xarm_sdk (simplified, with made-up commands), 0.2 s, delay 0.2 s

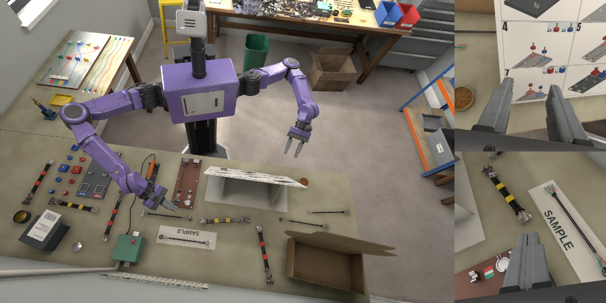R 555 -209 135, 46 62 -63, 80 -59 0, 0. L 422 371 179, 65 -46 -60, -58 -82 -1, 40. Base. Camera 804 -83 1057, -45 15 -88, 22 97 6
right.set_servo_cartesian([555.3, -209.0, 134.8, 179.7, -51.1, 53.8])
right.set_gripper_position(0)
left.set_servo_cartesian([422.2, 370.8, 179.3, -179.5, -52.9, -35.5])
left.set_gripper_position(362)
base.move(0.0, 0.0, 0.0)

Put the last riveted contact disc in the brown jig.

right.set_servo_cartesian([513.2, -159.3, 86.6, 180.1, -51.3, 69.6])
left.set_servo_cartesian([422.3, 371.0, 179.2, -179.6, -52.9, -35.5])
base.move(-0.2, 0.0, 0.0)
